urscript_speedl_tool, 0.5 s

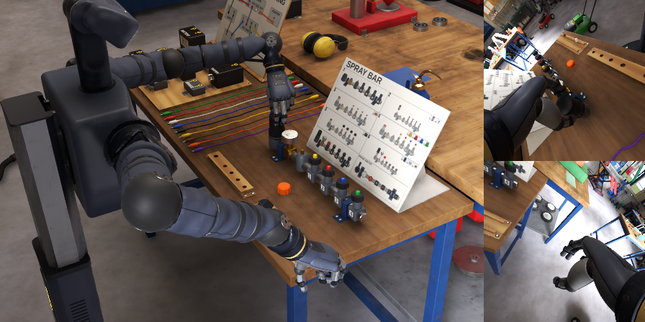R 113 1004 1043, 0 100 1, 96 0 28, 48, tips 15 15 125, 24 78 125, 6 78 126, -10 40 66, -21 39 59. L 55 1006 1768, -1 100 1, -24 -1 97, 44, tips 16 -17 125, 24 -76 126, 6 -76 125, -10 -43 56, -22 -42 51. Base. Camera 1985, -3 55 84, 100 5 0

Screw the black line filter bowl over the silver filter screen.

speedl(in_tool([0.000, 0.000, 0.000, 0.00, 0.00, 0.00]), a=5) # right
rq_move(129) # right
set_thumb([0.000, 0.000, 0.000]) # right
set_index([0.000, 0.000, 0.000]) # right
set_middle([0.000, 0.000, 0.000]) # right
set_ring([0.000, 0.000, 0.000]) # right
set_little([0.000, 0.000, 0.000]) # right
speedl(in_tool([0.001, 0.000, -0.001, 0.00, 0.00, -1.87]), a=5) # left
rq_move(131) # left
set_thumb([0.000, 0.000, 0.000]) # left
set_index([0.000, 0.000, 0.000]) # left
set_middle([0.000, 0.000, 0.000]) # left
set_ring([0.000, 0.000, 0.000]) # left
set_little([0.000, 0.000, 0.000]) # left
set_base([0.000, 0.000, 0.000])
